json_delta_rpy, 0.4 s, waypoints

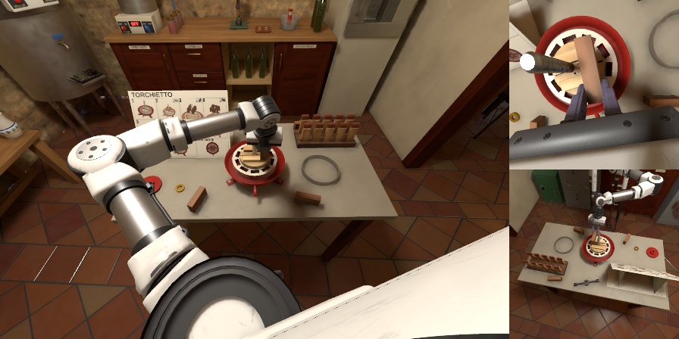R 714 -223 190, 33 -14 -93, -39 -92 0, 23. Base. Camera 242 -25 696, 60 -21 -77, -33 -95 0

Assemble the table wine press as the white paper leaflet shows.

{"arm": {"position": {"x": 17.6, "y": -2.3, "z": -11.4}, "rotation": {"roll": -0.1, "pitch": -0.5, "yaw": 5.0}, "grip": 0.00}}
